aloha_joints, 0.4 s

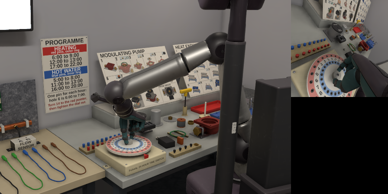R joints -76 18 -7 97 -31 85 125, 293 329 78, 1 0 -100, 67 -74 0, 12, tips 16 28 124, 16 64 125, 7 45 63, -10 43 56, -22 42 51. Torso joints 534. Base. Camera -823 703 585, 89 -35 -28, -36 -93 1
[-1.324, 0.318, -0.119, 1.685, -0.536, 1.480, 2.188, 0.12, 0.016, 0.028, 0.124, 0.016, 0.064, 0.125, 0.007, 0.045, 0.063, -0.010, 0.043, 0.056, -0.022, 0.042, 0.051, 0.534, 0.000, 0.000, 0.000]

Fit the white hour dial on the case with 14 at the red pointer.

[-1.324, 0.329, -0.118, 1.699, -0.536, 1.458, 2.202, 0.00, 0.018, 0.049, 0.117, 0.019, 0.044, 0.118, 0.007, 0.045, 0.063, -0.010, 0.043, 0.056, -0.021, 0.041, 0.051, 0.534, 0.000, 0.000, 0.000]
